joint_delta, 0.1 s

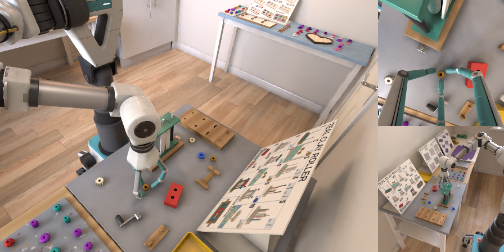R joints 105 50 -118 115 88 -70 68, 546 -224 14, 0 0 -100, 100 -7 0, 31, tips 0 -22 200, 19 11 199, -19 11 199. Torso joints 306. Base. Camera 835 -450 637, -41 60 -69, 76 64 10

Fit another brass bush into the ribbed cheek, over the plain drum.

R500501500501499501501497t500503500i498499500m502499500 B500500500
